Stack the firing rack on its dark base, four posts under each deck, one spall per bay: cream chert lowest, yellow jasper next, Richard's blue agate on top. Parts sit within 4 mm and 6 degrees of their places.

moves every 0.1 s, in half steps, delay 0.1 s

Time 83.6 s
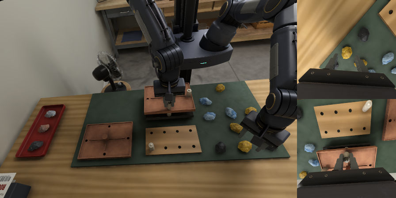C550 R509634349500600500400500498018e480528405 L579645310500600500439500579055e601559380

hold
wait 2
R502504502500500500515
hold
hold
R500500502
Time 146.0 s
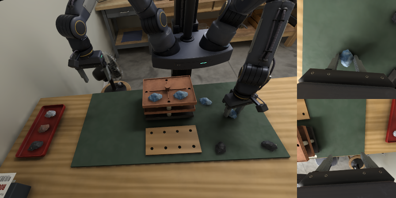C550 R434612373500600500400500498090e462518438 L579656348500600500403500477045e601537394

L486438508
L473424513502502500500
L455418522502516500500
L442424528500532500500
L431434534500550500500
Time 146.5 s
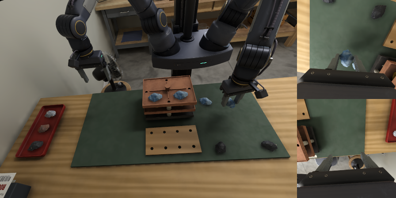C550 R434612373500600500400500498090e462518438 L572637351500600500401500485045e601529402

L424440537500566500500
L418448537500582500500
L417454539500594500500e496498501
L415462541502598500500
L413468543502600500500
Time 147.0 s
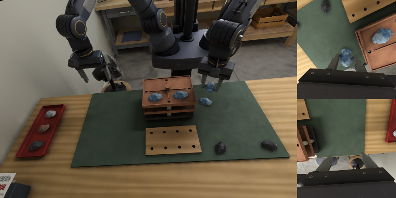C550 R434612373500600500400500498090e462518438 L550623362500600500417501555045e599524408

L411474542500594500500
L408480544500590502500
L420490538500574502500
L433500532500560500500
L455508522500542500500
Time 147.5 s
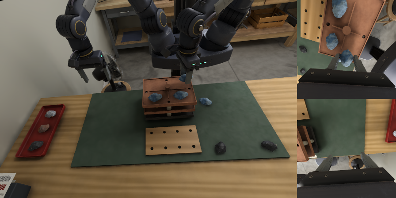C550 R434612373500600500400500498090e462518438 L527618372500600500482500598045e591527405

L477514514500526502500
L493510507500512502500
L500504502
L500500502
hold
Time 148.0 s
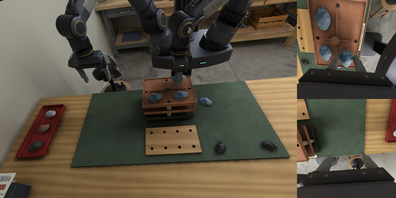C550 R434612373500600500400500498090e462518438 L522621374500600500499500600045e587529403

hold
hold
L502514502
L501530504
L504530503
L502518502500500500510
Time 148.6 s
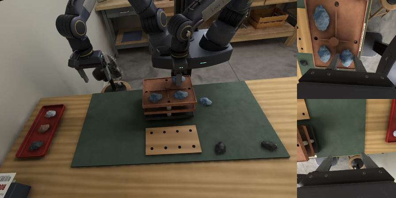C550 R434612373500600500400500498090e462518438 L521624375500600500499500600045e586530402

L502508502500500500504
L502502502
hold
hold
hold
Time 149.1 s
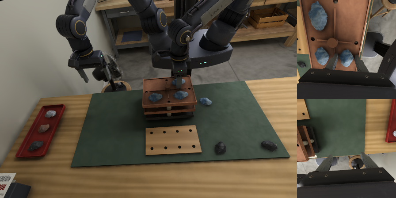C550 R434612373500600500400500498090e462518438 L521627375500600500499500600054e585531401

hold
hold
L502482502
L506462501500500500508
L525448499
L550448493
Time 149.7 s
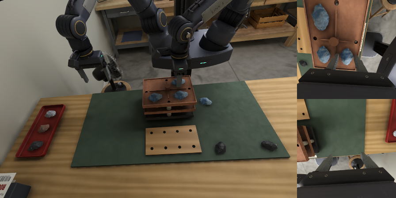C550 R434612373500600500400500498090e462518438 L522623375500600500499500600049e586530402

L576474488500506500500
L588510484500510500500
L590538484500512500492
L584554485500514500500
L571568489500514500500
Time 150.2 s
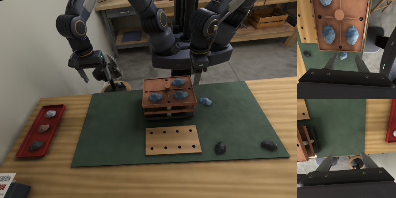C550 R434612373500600500400500498090e462518438 L541621371500600500505500600057e601526406

L563578489500514500500
L546576494500514500500
L529566497500512500500
L514550501500510500500
L506532501500510500508
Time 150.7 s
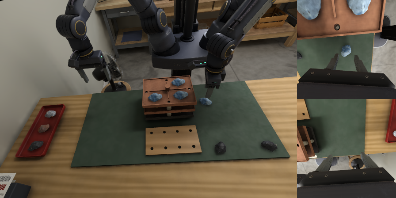C550 R434612373500600500400500498090e462518438 L555640368500600500518500598049e607532399

L502516500
hold
hold
L502498500
hold
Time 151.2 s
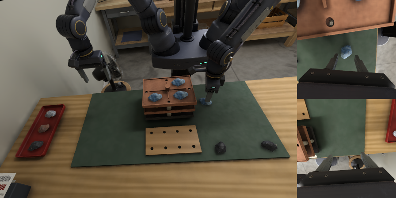C550 R434612373500600500400500498090e462518438 L556645368500600500522500598058e606534397

hold
hold
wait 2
L502530502
L501558504498502500500
L502554502
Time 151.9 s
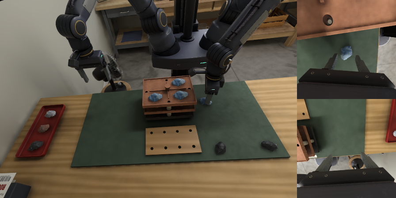C550 R434612373500600500400500498090e462518438 L556650368500600500522500598057e605535396

L500534502500500500460
L502514502500500500460
L502502502500500500460
hold
hold
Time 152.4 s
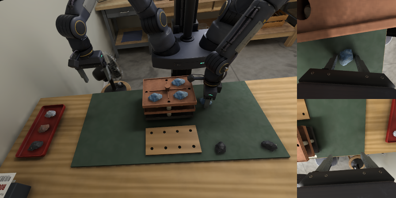C550 R434612373500600500400500498090e462518438 L556656368500600500523500597049e602539392

L502498502500500500460
L502498502500500500490
L502498500500500500490
L502498500500500500490
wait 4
L502482502
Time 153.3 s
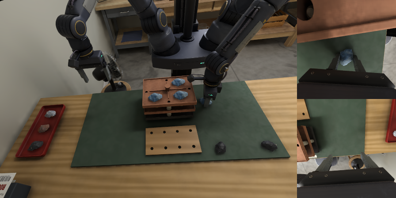C550 R434612373500600500400500498090e462518438 L556656368501600500523499597042e602539392

L500460502
L497436504
L493418503
L485410503500492502500
L477406504500484500500
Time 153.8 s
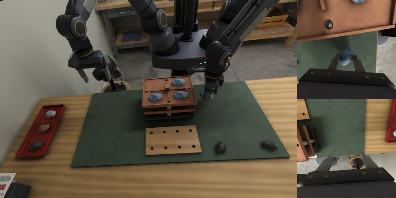C550 R434612373500600500400500498090e462518438 L555643368501600500523500597042e605533398

L464408505500480500500e496474530
L450414507500480500500
L435426508500478500500
L425440510500478500500
L414456512500478500500
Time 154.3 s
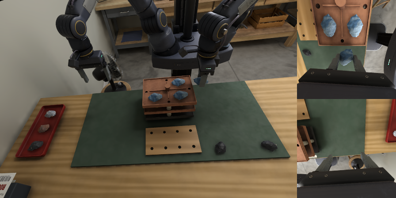C550 R434612373500600500400500498090e462518438 L543620369500600500505500600042e603526405

L406470513500478500500
L402486512500478500500
L402498512498478502500
L404508512498478502500
L406516513500478502500
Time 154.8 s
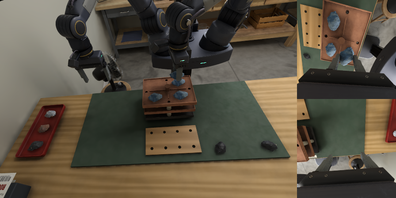C550 R434612373500600500400500498090e462518438 L517613372501600500484500599042e584529404

L419524511500480500500
L435526508500480500500
L456522508500480502500
L475516505498484502500
L491508502
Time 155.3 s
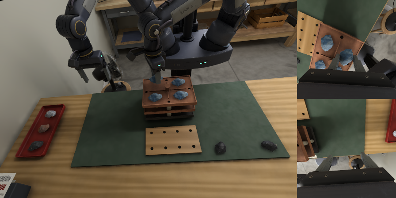C550 R434612373500600500400500498090e462518438 L497620375501600501465500594042e565537404

L500502502500498500500
L502500502
hold
L501498504
hold
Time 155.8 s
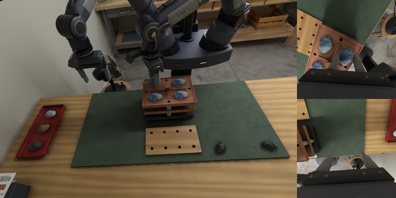C550 R434612373500600500400500498090e462518438 L495621375501600500461500592042e564538404

hold
hold
L502514500
L502528500500500502500
L502530500
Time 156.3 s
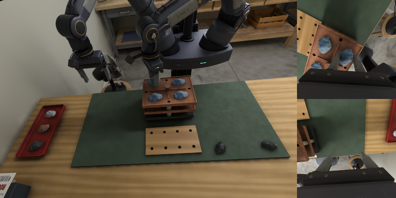C550 R434612373500600500400500498090e462518438 L495623375501600500461500592042e563538404

L502520500500500500510
L502508502500500500504
L502500502
hold
hold
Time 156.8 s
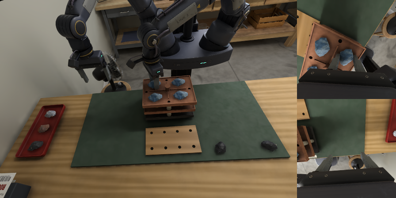C550 R434612373500600500400500498090e462518438 L495627375500600500461500592048e563540403

hold
hold
hold
L504482501
L508462501500500500540
L528444503500500500540
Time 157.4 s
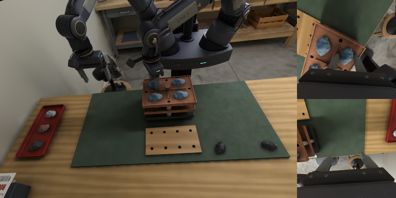C550 R434612373500600500400500498090e462518438 L495625374500600500461500592046e563539403

L550436503500500500540
L573438504500500500534
L589444505500500500500
L595454506
L599460506e586464520
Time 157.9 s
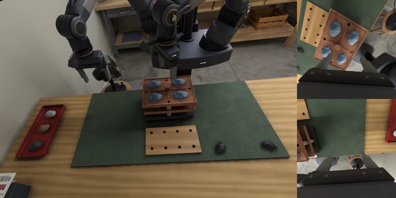C550 R434612373500600500400500498090e462518438 L512609375500600500461500592090e577528407

L601466505
L601472505
L593480505
L579488505
L555496502
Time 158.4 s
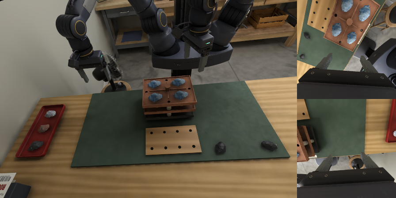C550 R434612373500600500400500498090e462518438 L538602376500600500461500592090e600520415

L534502502
L516502503
hold
hold
hold
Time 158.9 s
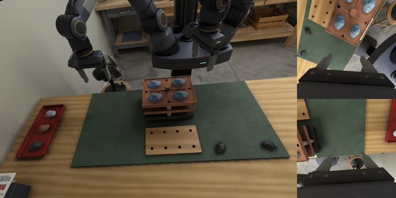C550 R434612373500600500400500498090e462518438 L544602376500600500461500592090e605518418

hold
hold
hold
hold
hold
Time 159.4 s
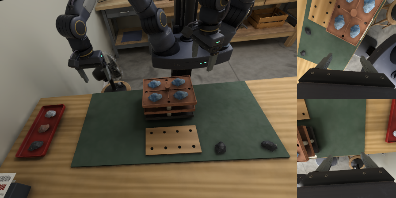C550 R434612373500600500400500498090e462518438 L544602376500600500461500592090e605518418

done
